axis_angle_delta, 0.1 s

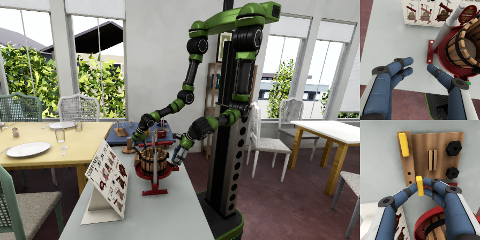R 521 -202 820, -9 3 -100, -95 29 9, 7, tips 0 -12 145, 12 12 146, -12 13 146. L 480 208 942, 48 -11 -87, -31 -95 -5, 27, tips 0 23 145, 12 -22 147, -12 -21 146. Base. Camera 900 920 1386, -51 -82 -27, -86 51 5

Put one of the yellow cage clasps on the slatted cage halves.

right position: 0.0 0.0 1.8; rotation: 0.26 0.96 -0.02 0.1; gripper: 0.0; thumb: 0.0 0.9 -0.4; index: 0.0 -0.8 -0.3; middle: 0.0 -0.6 -0.2
left position: 0.0 0.0 0.0; gripper: 2.8; index: 0.0 -0.1 0.0; middle: 0.0 0.0 0.0
base: 0.0 0.0 0.0
